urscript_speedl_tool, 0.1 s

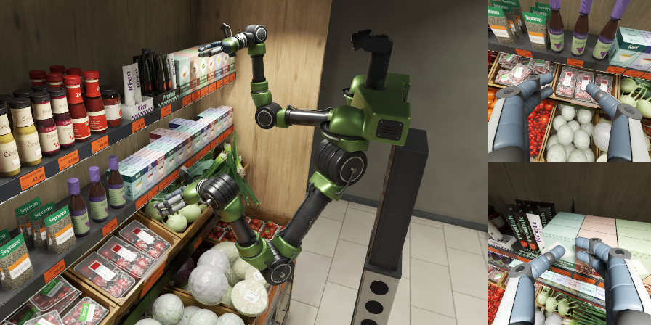R -155 281 1598, -94 33 3, 1 -6 100, 15, tips 0 -16 144, 12 17 145, -12 17 145. L -206 618 996, -84 50 20, 23 0 97, 49, tips 0 34 146, 12 -33 147, -12 -33 147. Camera 1468, 2 43 90, 100 -5 0

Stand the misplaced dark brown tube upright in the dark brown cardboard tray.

speedl(in_tool([0.158, 0.012, 0.182, 0.04, 0.07, -0.06]), a=5) # right
rq_move(209) # right
set_thumb([0.000, 0.000, 0.000]) # right
set_index([0.000, 0.000, 0.000]) # right
set_middle([0.000, 0.000, 0.000]) # right
speedl(in_tool([0.000, 0.000, 0.000, 0.00, 0.00, 0.00]), a=5) # left
rq_move(154) # left
set_thumb([0.000, 0.000, 0.000]) # left
set_index([0.000, 0.000, 0.000]) # left
set_middle([0.000, 0.000, 0.000]) # left
